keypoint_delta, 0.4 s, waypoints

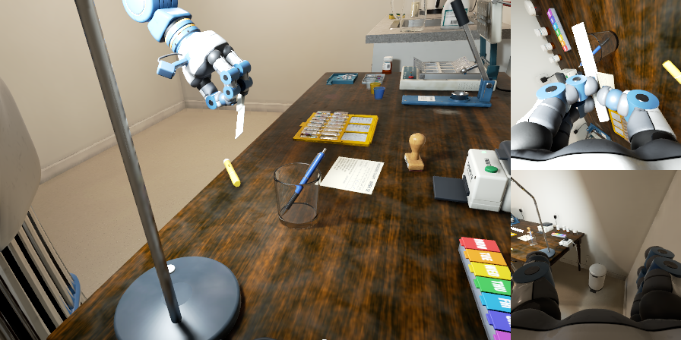R -718 -63 -68, 99 7 -9, -9 -3 -100, 115, tips 0 -72 116, 15 70 117, -15 70 117. L -51 140 567, 60 73 -33, -57 68 47, 0, tips 0 13 108, 15 -7 109, -15 -12 112. Camera 354, -4 46 89, 100 8 0

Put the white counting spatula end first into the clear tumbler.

R500500500 L539481504502488476481487455t500496497i500501500m501506496
